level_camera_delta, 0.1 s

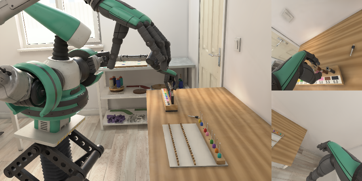R -1 87 507, 0 100 0, 97 0 -23, 96, tips 15 -12 123, 21 106 124, 4 106 125, -13 107 122, -28 104 102. L 191 393 1363, 4 100 2, -95 5 -31, 22, tips 15 -28 124, 23 -65 125, 6 -65 125, -10 -40 66, -22 -39 59. Base. Camera 522, -1 28 96, 100 5 0

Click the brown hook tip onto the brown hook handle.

R500500500 L500500499500500499501t500499500i500500500m500500500r500500499l501501500 B500500500
